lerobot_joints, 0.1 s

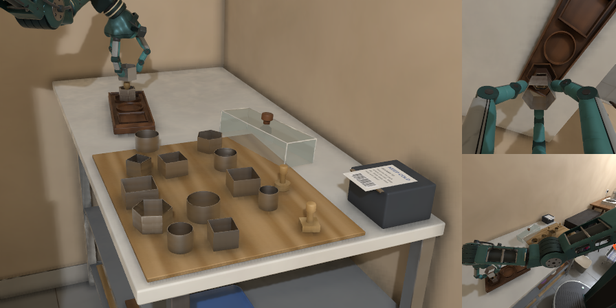R joints -11 53 48 -37 -80 -115, 684 51 112, 7 -1 -100, -60 80 -5, 46, tips 0 -31 152, 27 15 152, -27 16 152. Torso joints 667. Camera -629 -808 541, 85 35 -40, 39 -92 2
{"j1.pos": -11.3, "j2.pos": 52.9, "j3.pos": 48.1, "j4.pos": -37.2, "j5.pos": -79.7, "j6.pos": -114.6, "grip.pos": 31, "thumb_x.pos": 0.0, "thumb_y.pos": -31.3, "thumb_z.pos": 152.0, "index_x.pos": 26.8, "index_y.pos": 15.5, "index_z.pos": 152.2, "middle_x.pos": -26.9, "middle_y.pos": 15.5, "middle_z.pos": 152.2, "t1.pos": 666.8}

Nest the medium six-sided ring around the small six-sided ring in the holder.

{"j1.pos": -11.3, "j2.pos": 52.7, "j3.pos": 47.7, "j4.pos": -37.3, "j5.pos": -79.2, "j6.pos": -114.1, "grip.pos": 21, "thumb_x.pos": 0.0, "thumb_y.pos": -25.2, "thumb_z.pos": 150.3, "index_x.pos": 18.6, "index_y.pos": 10.9, "index_z.pos": 149.1, "middle_x.pos": -18.4, "middle_y.pos": 10.8, "middle_z.pos": 149.6, "t1.pos": 666.8}
